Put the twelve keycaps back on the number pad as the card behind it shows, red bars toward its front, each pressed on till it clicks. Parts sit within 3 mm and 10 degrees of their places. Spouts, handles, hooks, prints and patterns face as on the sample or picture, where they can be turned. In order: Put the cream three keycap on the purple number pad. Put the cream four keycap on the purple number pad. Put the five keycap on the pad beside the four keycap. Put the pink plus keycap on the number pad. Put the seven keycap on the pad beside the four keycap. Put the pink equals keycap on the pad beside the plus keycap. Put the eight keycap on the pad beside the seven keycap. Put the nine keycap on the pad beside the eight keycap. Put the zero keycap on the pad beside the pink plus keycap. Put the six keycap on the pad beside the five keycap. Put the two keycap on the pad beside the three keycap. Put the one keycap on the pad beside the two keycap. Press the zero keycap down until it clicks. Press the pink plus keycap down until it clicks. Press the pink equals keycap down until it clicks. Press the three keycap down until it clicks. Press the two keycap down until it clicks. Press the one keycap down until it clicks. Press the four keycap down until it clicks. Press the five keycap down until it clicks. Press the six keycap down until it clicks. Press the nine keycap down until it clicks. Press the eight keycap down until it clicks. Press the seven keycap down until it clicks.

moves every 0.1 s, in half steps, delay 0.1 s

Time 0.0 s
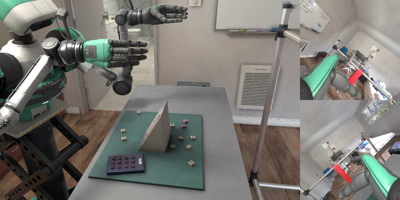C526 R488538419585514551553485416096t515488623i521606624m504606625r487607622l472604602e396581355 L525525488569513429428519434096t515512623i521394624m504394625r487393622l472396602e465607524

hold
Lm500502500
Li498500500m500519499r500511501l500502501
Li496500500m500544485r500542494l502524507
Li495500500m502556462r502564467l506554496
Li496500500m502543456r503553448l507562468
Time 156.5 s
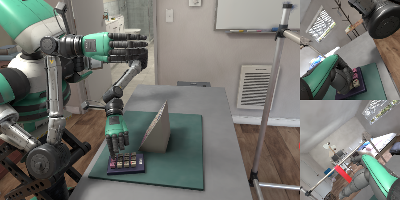C526 R488534419585513551553485416096t515488623i521606624m504606625r487607622l472604602e422612389 L465628410504596471486529595000t521456580i517452625m506457574r490460566l478461559e485576528

L501518484
L500526494
L500530500
L500540504
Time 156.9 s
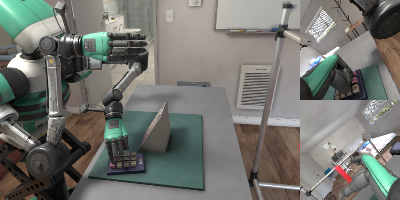C526 R488534419585513551553485416096t515488623i521606624m504606625r487607622l472604602e422612389 L465630406504595470486530594000t521456580i518454624m506457574r490460566l478461559e486578524

L502542502i500498501
L502538502i500497501
L502516500
L504494500
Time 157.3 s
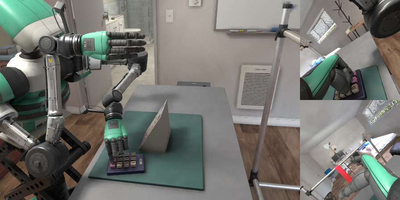C526 R487534420585513551553485417096t515488623i521606624m504606625r487607622l472604602e422613389 L464630406504595468486532594000t521456580i517453624m506457574r490460566l478461559e485580525

L514484499e502474498
L522478500
L526488504i500501500
L524502504
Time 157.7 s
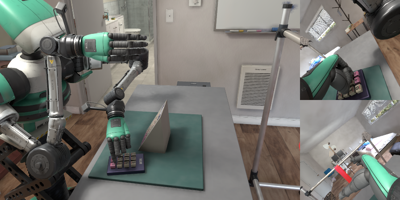C526 R488535419585513551553485416096t515488623i521606624m504606625r487607622l472604602e422612389 L467628406504596471486529595000t521456580i517451625m506457574r490460566l478461559e486576525

L516518501
L506526500
L500532500
L500540502
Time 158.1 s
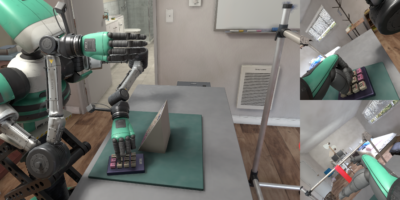C526 R488534419585513551553485416096t515488623i521606624m504606625r487607622l472604602e422612389 L470630406504595470486530594000t521456580i518453624m506457574r490460566l478461559e486577526

L500542502
L500538502
L502516500i499499500
L502494500i499499500
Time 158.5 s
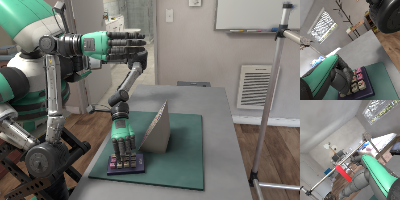C526 R487534420585513551553485417096t515488623i521606624m504606625r487607622l472604602e422612389 L470630407504595468486532594000t521456580i517452625m506457574r490460566l478461559e485578526

L501482510e500476506
L498478522i499498501
L496488530i500498501
L496504526
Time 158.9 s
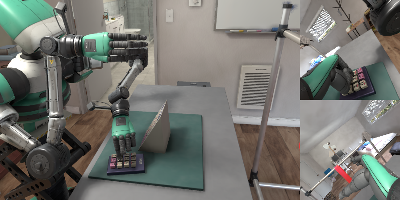C526 R488534419585513551553485416096t515488623i521606624m504606625r487607622l472604602e422612389 L471628409504596471486529595000t521456580i517453624m506457574r490460566l478461559e485575528

L499518516
L500526506i500501500
L500532500
L500540502
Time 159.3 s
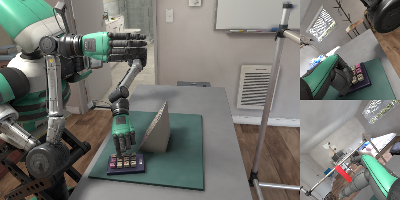C526 R488534419585513551553485416096t515488623i521606624m504606625r487607622l472604602e422612389 L470630412504595470486530594000t521456580i517452625m506457574r490460566l478461559e484576531

L502542502
L502538502
L502516500
L502494500
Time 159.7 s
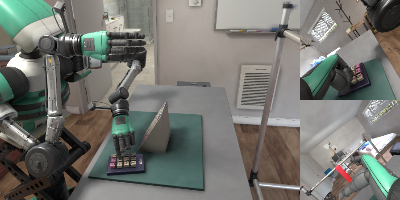C526 R487534420585513551553485417096t515488623i521606624m504606625r487607622l472604602e422612389 L470630412505595468487532594000t521456580i517451625m506457574r490460566l478461559e484578532

L501482508
L499478520i500502499e497476520
L498490528
L498504528
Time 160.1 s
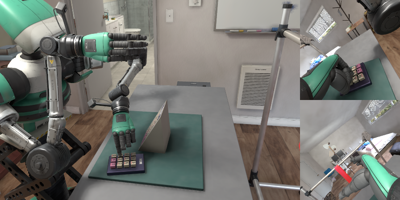C526 R488535419585513551553485416096t515488623i521606624m504606625r487607622l472604602e422612389 L470628414504596471486529595000t521456580i517452624m506457574r490460566l478461559e484575534

L499516516
L500526506i500501500
L500534500
L500540502
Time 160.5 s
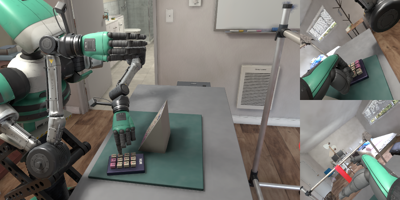C526 R487534420585513551553485417096t515488623i521606624m504606625r487607622l472604602e422612389 L470630418504595470486530594000t521456580i517454624m506457574r490460566l478461559e483576537

L500542502i499497501
L500538502
L500516500i500497501
L504494498
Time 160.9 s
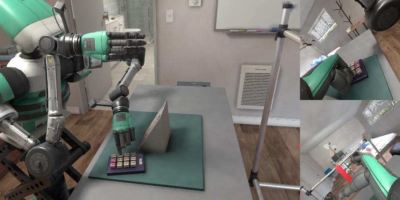C526 R487534420585513551553485417096t515488623i521606624m504606625r487607622l472604602e422613389 L470630418505595468486532594000t521456580i517453624m506457574r490460566l478461559e482577538

L512482497i500498501
L522478500
L526488502i500499500
L526504502i500501500e500488502
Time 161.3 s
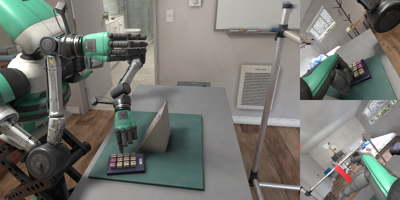C526 R488534419585513551553485416096t515488623i521606624m504606625r487607622l472604602e422612389 L472628418504596471486529595000t521456580i517451625m506457574r490460566l478461559e483574538

L516518501
L506526500i500501500
L500532500
L500540502
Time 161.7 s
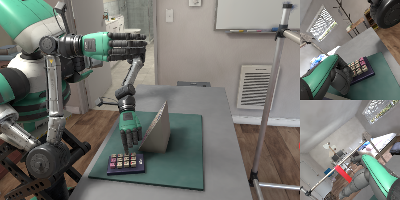C526 R488534419585513551553485416096t515488623i521606624m504606625r487607622l472604602e422612389 L476630418504595470486530594000t521456580i518452624m506457574r490460566l478461559e483574538

L500542502
L502538502
L502516502
L502492498
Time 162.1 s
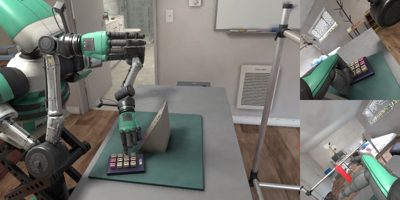C526 R487534420585513551553485417096t515488623i521606624m504606625r487607622l472604602e422613389 L475630418505595468487532594000t521456580i517452625m506457574r490460566l478461559e482575538

L503482486i500501500
L502476478
L500480474
L500486474
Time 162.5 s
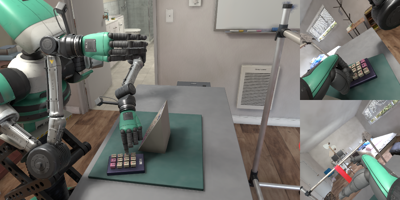C526 R488534419585513551553485416096t515488623i521606624m504606625r487607622l472604602e422612389 L476628416504596471486529595000t521456580i517453624m506457574r490460566l478461559e483573536

L501494484
L500498494
Le500494498
hold
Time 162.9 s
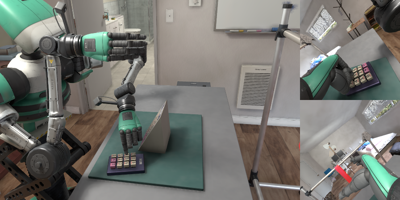C526 R488534419585513551553485416096t515488623i521606624m504606625r487607622l472604602e422612389 L476626413504596471486529595000t521456580i517453624m506457574r490460566l478461559e484573533

hold
hold
hold
hold
hold
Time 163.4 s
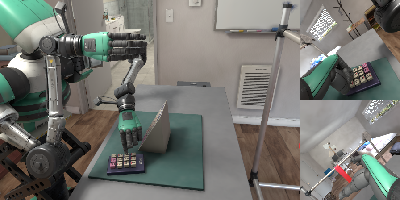C526 R488534419585513551553485416096t515488623i521606624m504606625r487607622l472604602e422612389 L476626413504596471486529595000t521456580i517453624m506457574r490460566l478461559e484572532

hold
L500502500
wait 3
L498508500
L498520500
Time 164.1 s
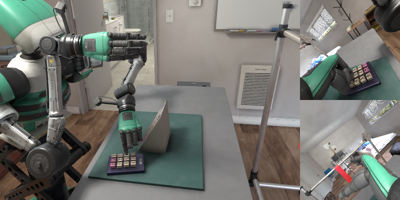C526 R488534419585513551553485416096t515488623i521606624m504606625r487607622l472604602e422612389 L476626413504596471486529595000t521456580i517453624m506457574r490460566l478461559e484572532

L498526500
L498528500
L500532500
L500542502
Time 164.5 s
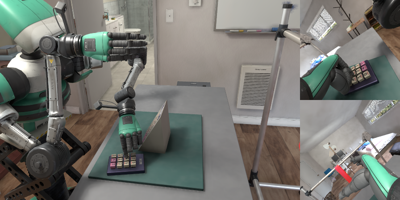C526 R487534420585513551553485417096t515488623i521606624m504606625r487607622l472604602e422612389 L476630412504595470486530594000t521456580i518454624m506457574r490460566l478461559e484575532

L500546502
L500542502i500498501
L500520500i499497501
L502498498e502482494
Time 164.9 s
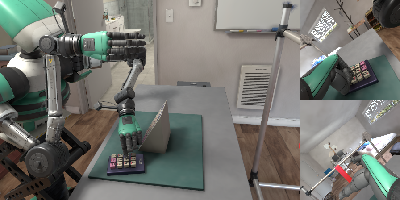C526 R487534420585513551553485417096t515488623i521606624m504606625r487607622l472604602e422613389 L476630413504595468486532594000t521456580i517452624m506457574r490460566l478461559e484576533

L503486488
L502482476
L500490472i500501500
L500504476
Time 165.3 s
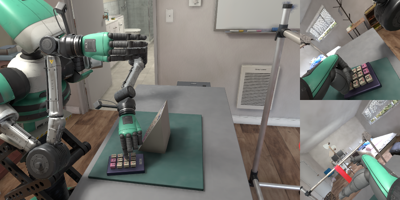C526 R488534419585513551553485416096t515488623i521606624m504606625r487607622l472604602e422612389 L476628409504596471486529595000t521456580i517451625m506457574r490460566l478461559e485573530

L499516486
L500524494
L500532500
L500544504
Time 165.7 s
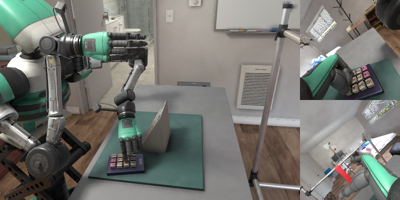C526 R487534420585513551553485416096t515488623i521606624m504606625r487607622l472604602e422612389 L476630406504595470486530594000t521456580i518454624m506457574r490460566l478461559e485575526

L502546502
L502542502i500497501
L502520500
L504496500e502482496
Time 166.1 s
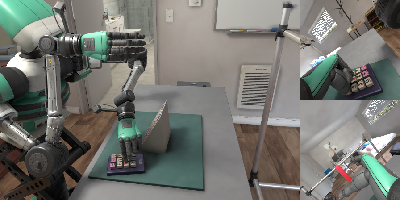C526 R487534420585513551553485417096t515488623i521606624m504606625r487607622l472604602e421612389 L476630407504595468486532594000t521456580i517453624m506457574r490460566l478461559e485577527

L514486499i499497501e502474498
L522480500i499498501
L526488504500500498500i500499500
L526502504i500501500
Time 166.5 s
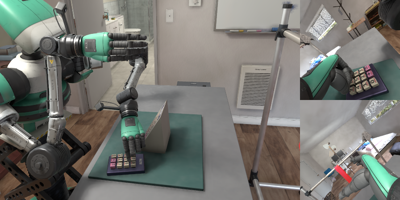C526 R488534419585513551553485416096t515488623i521606624m504606625r487607622l472604602e422612389 L479628407504596471486529595000t521456580i517450625m506457574r490460566l478461559e486573526

L516518503i500501500
L506526500i500501500
L500532500
L500542502
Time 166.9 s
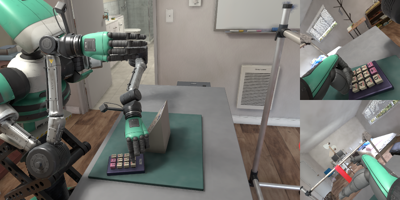C526 R487534420585513551553485417096t515488623i521606624m504606625r487607622l472604602e422612389 L482630407505595470486530594000t521456580i517452625m506457574r490460566l478461559e485573527

L502546502
L502542502
L502520502
L502498502
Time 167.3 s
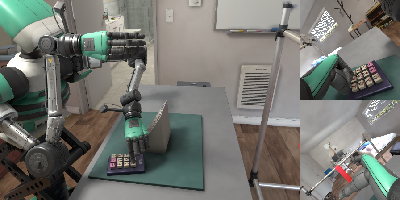C526 R487534420585513551553485417096t515488623i521606624m504606625r487607622l472604602e422613389 L482630407505595468487532594000t521456580i517451625m506457574r490460566l478461559e485575527

L501486510e499476508
L499482520
L496488528
L496502528
